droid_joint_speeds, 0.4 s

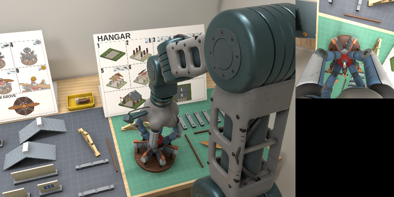R joints 49 -46 10 127 0 42 36, 474 -145 91, 1 0 -100, 77 -64 1, 37, tips 0 -28 157, 27 0 158, 0 28 157, -28 0 158. Torso joints 574. Base. Camera 74 101 688, 65 -33 -68, -42 -91 5

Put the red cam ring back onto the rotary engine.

[0.00, 0.01, -0.08, -0.03, 0.00, 0.11, -0.02, 0.66, 0.000, -0.018, 0.001, 0.021, 0.000, -0.001, 0.000, 0.019, 0.002, -0.022, 0.000, 0.000, 0.000, 0.000, 0.000, 0.000]
